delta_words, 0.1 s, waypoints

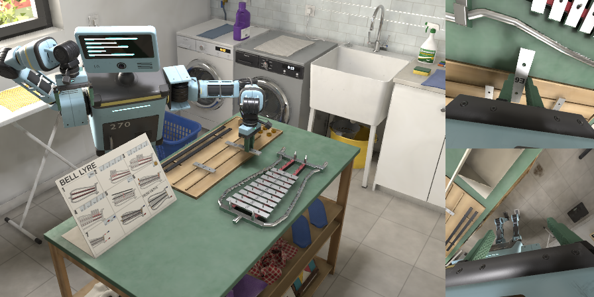R -560 759 1591, 0 100 0, -93 0 -36, 110. L 120 1054 1766, -1 100 0, -60 -1 -80, 24. Base. Camera 1145, 0 51 86, 100 0 0

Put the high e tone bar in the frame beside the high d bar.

R right 1 tipaway 0 L right 68 down 2 near 36 tipaway 0 close 24 B500500500
